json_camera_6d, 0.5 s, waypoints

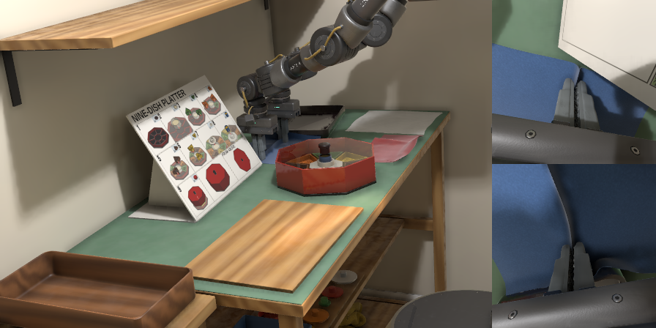R 115 -79 2376, 10 95 31, -89 -6 45, 3. L 42 -24 2234, 10 94 31, -89 -6 45, 3. Base. Camera 695, -10 -94 -31
{"right": {"position": [0.115, -0.079, 2.376], "rotation": [-0.441, 0.322, -0.838, -0.892, -0.056, 0.448], "gripper": 0.003}, "left": {"position": [0.042, -0.024, 2.234], "rotation": [-0.445, 0.323, -0.835, -0.890, -0.060, 0.452], "gripper": 0.003}, "base": [0.000, 0.000, 0.000]}

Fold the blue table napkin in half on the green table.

{"right": {"position": [0.115, -0.076, 2.379], "rotation": [-0.442, 0.322, -0.837, -0.891, -0.055, 0.450], "gripper": 0.006}, "left": {"position": [0.042, -0.021, 2.235], "rotation": [-0.446, 0.322, -0.835, -0.889, -0.051, 0.455], "gripper": 0.000}, "base": [0.000, 0.000, 0.000]}
